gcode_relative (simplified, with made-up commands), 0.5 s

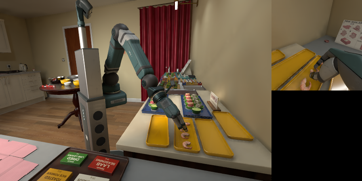R 102 -610 41, 44 -31 -84, -58 -82 0, 7, tips 15 31 125, 15 62 125, 6 44 74. Base. Camera -321 -916 314, 53 82 -23, 83 -55 -4

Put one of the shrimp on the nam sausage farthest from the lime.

G91 G1 X0.6 Y-0.4 Z-16.7
